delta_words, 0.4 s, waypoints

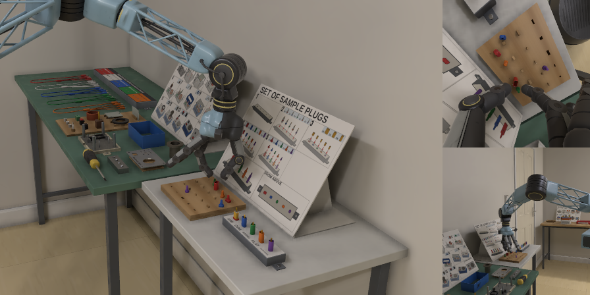R 9 604 1413, -7 100 1, -98 -7 17, 19, tips 0 -22 176, 30 125 157, 0 20 178, -30 116 165. Camera 676, 1 36 93, 100 -3 0

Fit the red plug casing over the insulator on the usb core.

R down 5 tipaway 0 open 1t500500500i500499500m500500500r500506494
